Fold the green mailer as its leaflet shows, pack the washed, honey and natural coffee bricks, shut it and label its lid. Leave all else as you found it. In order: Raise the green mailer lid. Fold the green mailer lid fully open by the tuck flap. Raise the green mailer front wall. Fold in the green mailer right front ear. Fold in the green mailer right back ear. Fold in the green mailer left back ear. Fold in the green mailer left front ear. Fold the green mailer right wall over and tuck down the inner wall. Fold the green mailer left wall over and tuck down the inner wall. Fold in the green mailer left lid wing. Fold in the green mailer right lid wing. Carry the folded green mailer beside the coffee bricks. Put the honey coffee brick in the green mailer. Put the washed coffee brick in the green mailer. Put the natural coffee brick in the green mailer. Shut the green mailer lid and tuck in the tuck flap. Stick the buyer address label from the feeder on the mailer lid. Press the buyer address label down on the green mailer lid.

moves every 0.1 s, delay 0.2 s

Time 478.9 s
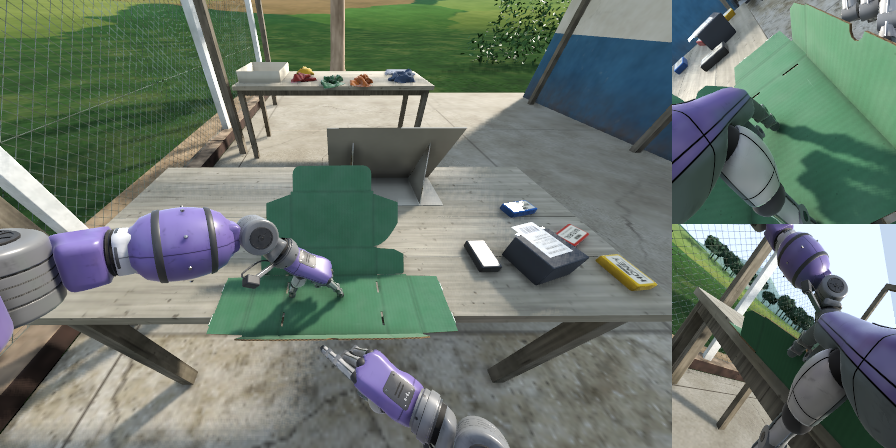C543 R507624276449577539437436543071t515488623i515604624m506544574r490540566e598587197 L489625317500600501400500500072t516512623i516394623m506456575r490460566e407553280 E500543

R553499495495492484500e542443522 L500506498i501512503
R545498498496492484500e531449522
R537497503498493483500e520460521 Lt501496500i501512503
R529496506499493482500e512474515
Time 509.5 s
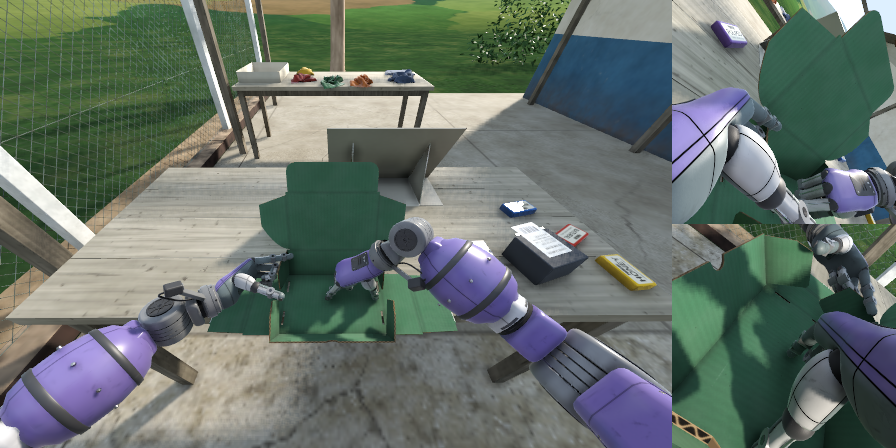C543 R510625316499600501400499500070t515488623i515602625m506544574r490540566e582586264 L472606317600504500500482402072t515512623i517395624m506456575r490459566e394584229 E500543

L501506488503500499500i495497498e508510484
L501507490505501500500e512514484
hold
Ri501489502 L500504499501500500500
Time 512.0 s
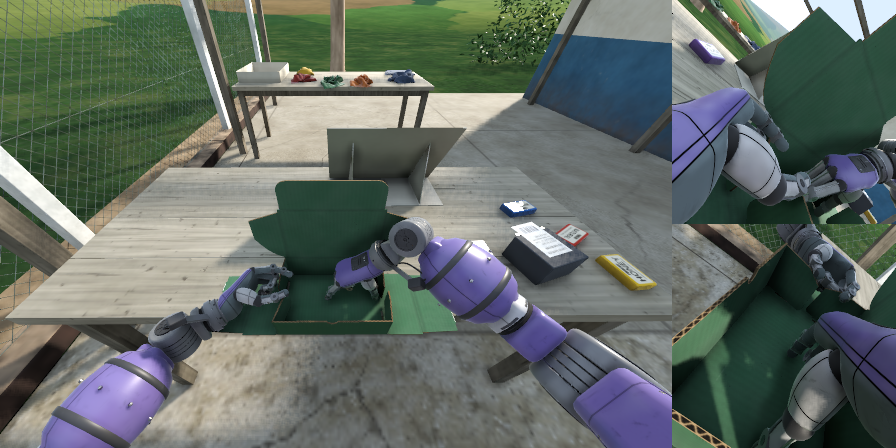C543 R509625316499600501400499499070t515488623i515602624m506544574r490540566e582586265 L472611315600503500500509400020t523476624i517426625m506456568r490459561e409597221 E500543

Lm500500503
Lr500501503
L500506500t492510501i498496500m500500502
hold
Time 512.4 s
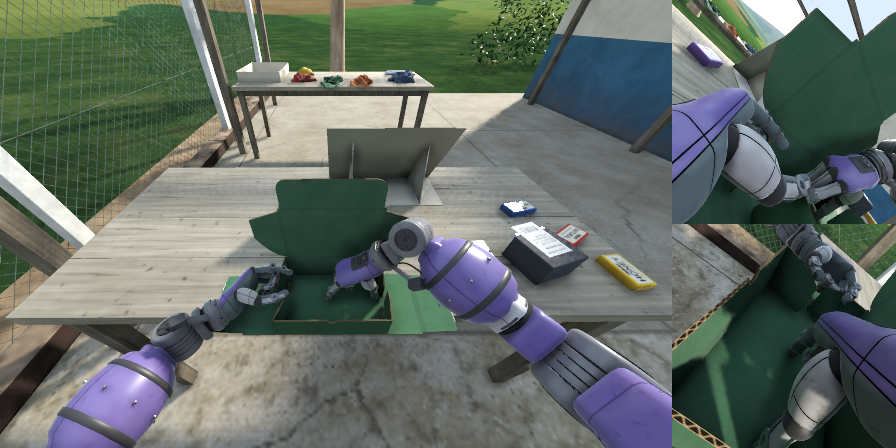C543 R509625316499600501400499499070t515488623i515602624m506544574r490540566e582586265 L472611315600503500500511401022t523477624i517424626m506456570r490459562e410597221 E500543

Lm500500501r500500501
Lm500500501
hold
hold
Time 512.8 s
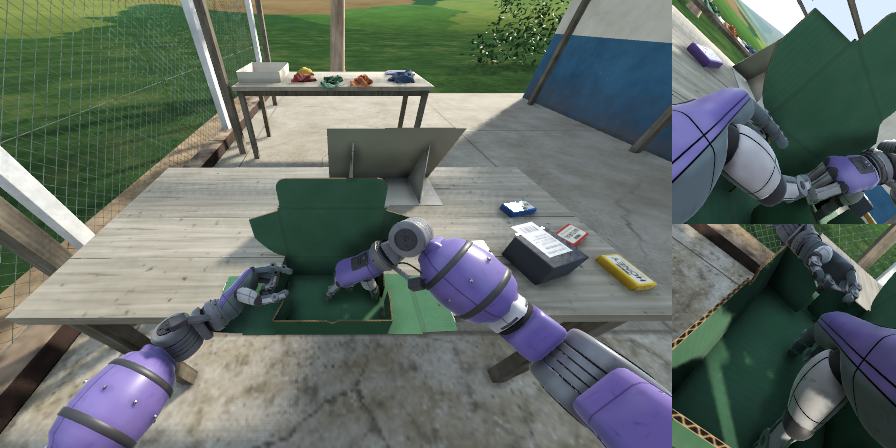C543 R509625316499600501400499499070t515488623i515602624m506544574r490540566e582586265 L472611315600503500500511401023t523477624i517422626m506456572r490459564e410597221 E500543

hold
Lr500500501
Lm500500501
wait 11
Rt502504501
hold
hold
hold
hold
hold
hold
hold
Ri502489503
hold
R502507499
R502492499t501504500
R502473499
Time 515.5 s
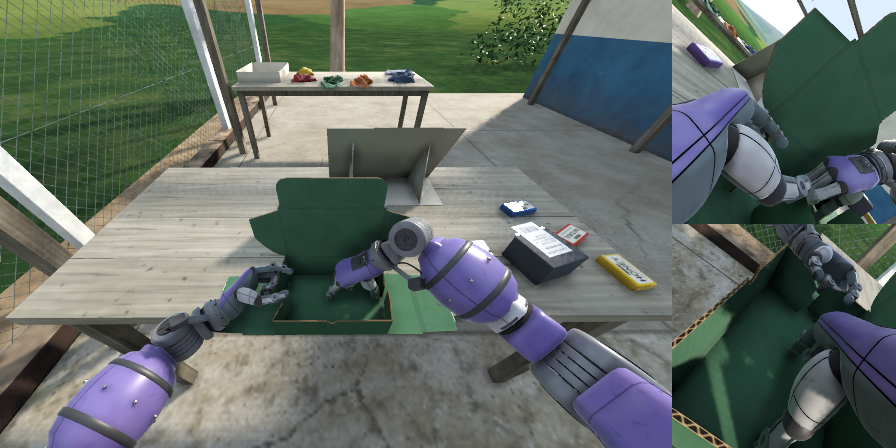C543 R509625316499600501400499499070t515488623i515602625m506544574r490540566e582586265 L472611315600503500500511401023t523478624i517422626m506456573r490459565e410597221 E500543

R501458501t499500500i500499500
R501455501500501500500t499497500i499511497
R506456500t499496500i498513497
R515459499500501501500i499510497
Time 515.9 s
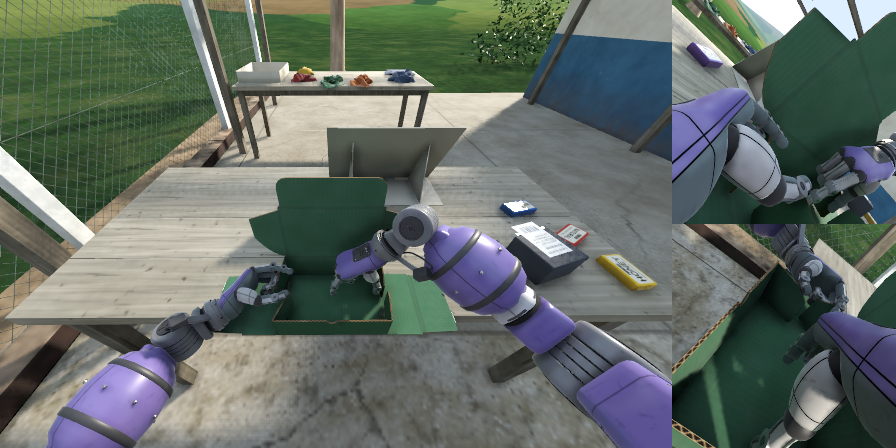C543 R510615315500600500400500499061t516492623i517592627m506544574r490540566e583583267 L472611315600503500500511401024t523478624i517422626m506456573r490459565e410597221 E500543

R531471498500502504500
R546483497500503506500 L500506499499500501500
R554492495499504506500i500501500
R555494494499505507500
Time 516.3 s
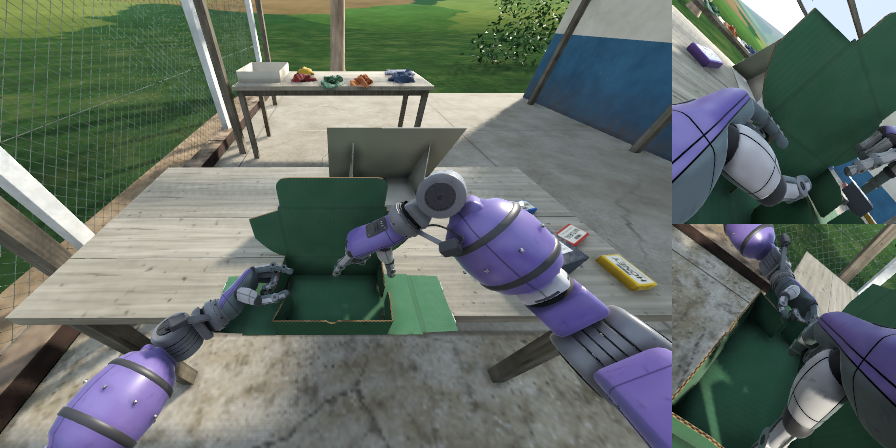C543 R517598315497600501400497502071t515488623i516605624m506544574r490540566e590577268 L472611315600503500500511401024t523478624i517422626m506456573r490459565e410597221 E500543

R554497490501506509500
R549500484502508512500
R539505479503510514500
R531508476503510515500
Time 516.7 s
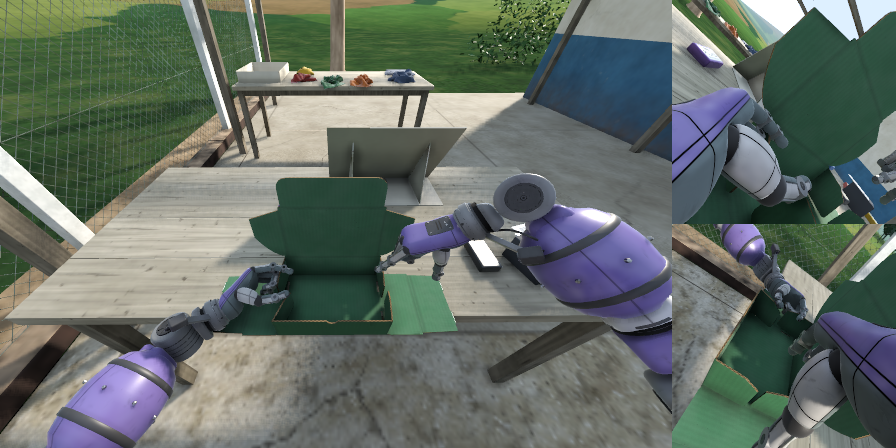C543 R539595311486599502401486509072t515488623i516606624m506544574r490540566e606574252 L472611315600503501500511401024t523478624i517422626m506456573r490459565e409597221 E500543

R525510475503510515500
R521511475503511515500
R520513476504511515500
R519515477504510515500
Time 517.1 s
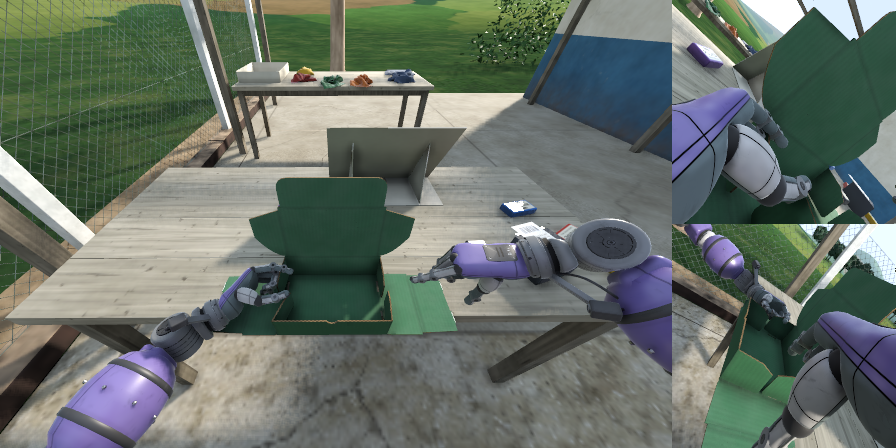C543 R553597302466593511409464521072t515488623i516606624m506544574r490540566e616570227 L472611315600503501500511401024t523478624i517422626m506456573r490459565e409597221 E500543

R517518479505510515500
R514520481506511514500
R511524483507511514500
R509526486507510514500
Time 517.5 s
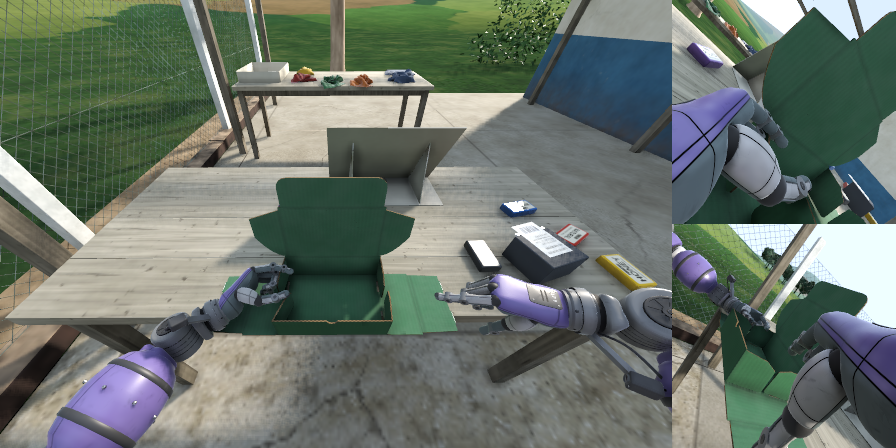C543 R560602293448582524424443531072t515488623i516606624m506544574r490540566e610578204 L472611315600503501500511401024t523478624i517422626m506456573r490459565e409597221 E500543

R507527488508509513500
R506529488508510513500
R505529489508510513500
R504530490509510513500
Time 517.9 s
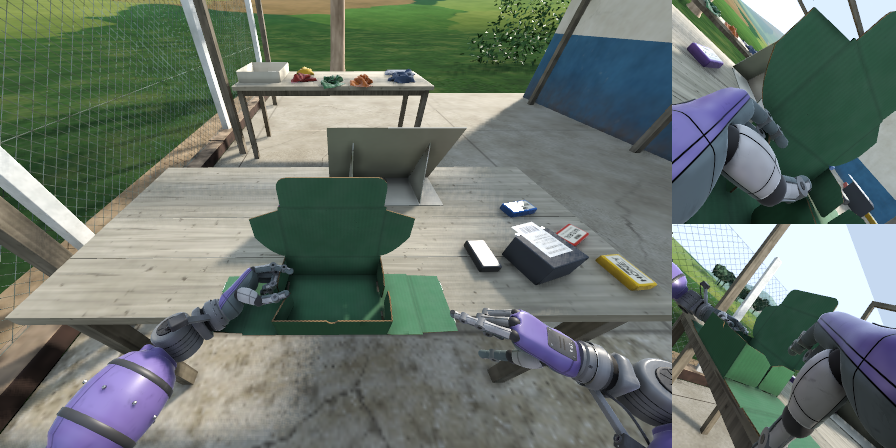C543 R564612287438567541443426534072t515488623i516606624m506544574r490540566e594589192 L472611315600503501500511401024t523478624i517422626m506456573r490459565e409597221 E500543

R504534492509510513500
R504540493508509512500
R502542497506507509500
R499541502504505505500e492512526
